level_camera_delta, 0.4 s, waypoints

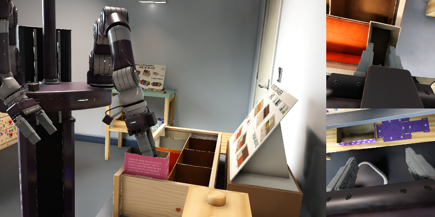R -369 307 926, 64 76 -8, -13 0 -99, 94. L -19 312 816, 35 93 -9, -23 -1 -97, 30. Base. Camera 498, 1 21 98, 100 -6 0

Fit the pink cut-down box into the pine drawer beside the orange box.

R500500500 L502537503500500500503 B500500500
